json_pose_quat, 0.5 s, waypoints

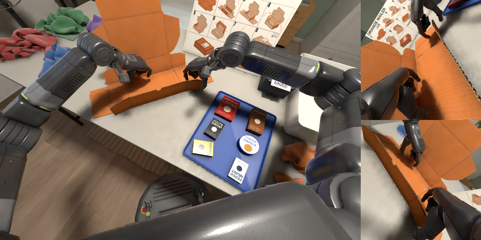R 531 -182 821, 0 0 -100, 82 58 0, 45, tips 14 5 122, 15 88 122, 6 44 74, -10 40 66, -21 39 60. L 606 45 811, 18 9 -98, -45 90 0, 46, tips 13 -5 122, 15 -88 122, 6 -44 75, -10 -40 66, -22 -39 60. Base. Camera 146 -18 1245, 45 -14 -88, -22 -97 4
{"right": {"position": [0.531, -0.182, 0.821], "rotation": [0.000, -0.460, -0.888, 0.001], "gripper": 0.045, "thumb": [0.014, 0.005, 0.122], "index": [0.015, 0.088, 0.122], "middle": [0.006, 0.044, 0.074], "ring": [-0.010, 0.040, 0.066], "little": [-0.021, 0.039, 0.060]}, "left": {"position": [0.606, 0.045, 0.811], "rotation": [0.097, -0.228, 0.969, 0.023], "gripper": 0.046, "thumb": [0.013, -0.005, 0.122], "index": [0.015, -0.088, 0.122], "middle": [0.006, -0.044, 0.075], "ring": [-0.010, -0.040, 0.066], "little": [-0.022, -0.039, 0.060]}, "base": [0.000, 0.000, 0.000]}

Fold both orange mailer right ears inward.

{"right": {"position": [0.529, -0.182, 0.822], "rotation": [-0.001, -0.460, -0.888, 0.000], "gripper": 0.046, "middle": [0.006, 0.044, 0.075], "ring": [-0.010, 0.040, 0.067], "little": [-0.022, 0.039, 0.060]}, "left": {"position": [0.606, 0.046, 0.779], "rotation": [0.098, -0.229, 0.968, 0.022], "gripper": 0.045, "thumb": [0.013, -0.006, 0.121], "index": [0.016, -0.089, 0.122], "little": [-0.021, -0.039, 0.060]}}
